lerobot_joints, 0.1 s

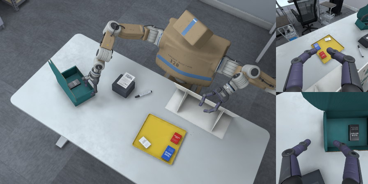R joints 129 42 -122 75 -76 7 -122, 540 -459 127, 33 -18 -93, -48 -88 0, 62, tips 0 -40 146, 0 39 147. L joints 144 63 -82 130 -70 13 -130, 417 225 333, 68 -45 -57, -55 -84 0, 25, tips 0 21 146, 0 -20 146. Torso joints 314. Base. Camera 1231 184 1602, -48 -21 -85, -48 88 5
{"right_j1.pos": 129.3, "right_j2.pos": 42.4, "right_j3.pos": -121.8, "right_j4.pos": 75.1, "right_j5.pos": -76.4, "right_j6.pos": 6.6, "right_j7.pos": -122.0, "right_grip.pos": 49, "right_thumb_x.pos": 0.0, "right_thumb_y.pos": -39.9, "right_thumb_z.pos": 146.3, "right_index_x.pos": 0.0, "right_index_y.pos": 39.0, "right_index_z.pos": 146.8, "left_j1.pos": 144.2, "left_j2.pos": 63.3, "left_j3.pos": -81.9, "left_j4.pos": 130.0, "left_j5.pos": -70.2, "left_j6.pos": 13.5, "left_j7.pos": -130.4, "left_grip.pos": 20, "left_thumb_x.pos": 0.0, "left_thumb_y.pos": 20.9, "left_thumb_z.pos": 146.0, "left_index_x.pos": 0.0, "left_index_y.pos": -20.3, "left_index_z.pos": 146.2, "t1.pos": 313.8, "forward.pos": 0.0, "left.pos": 0.0, "turn_left.pos": 0.0}

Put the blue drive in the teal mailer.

{"right_j1.pos": 128.6, "right_j2.pos": 34.9, "right_j3.pos": -122.7, "right_j4.pos": 75.6, "right_j5.pos": -75.1, "right_j6.pos": 8.3, "right_j7.pos": -113.1, "right_grip.pos": 50, "right_thumb_x.pos": 0.0, "right_thumb_y.pos": -39.5, "right_thumb_z.pos": 145.9, "right_index_x.pos": 0.0, "right_index_y.pos": 39.6, "right_index_z.pos": 146.9, "left_j1.pos": 144.4, "left_j2.pos": 63.2, "left_j3.pos": -81.9, "left_j4.pos": 129.8, "left_j5.pos": -70.3, "left_j6.pos": 13.7, "left_j7.pos": -130.4, "left_grip.pos": 20, "left_thumb_x.pos": 0.0, "left_thumb_y.pos": 21.7, "left_thumb_z.pos": 146.1, "left_index_x.pos": 0.0, "left_index_y.pos": -20.4, "left_index_z.pos": 146.2, "t1.pos": 312.4, "forward.pos": 0.0, "left.pos": 0.0, "turn_left.pos": 0.0}
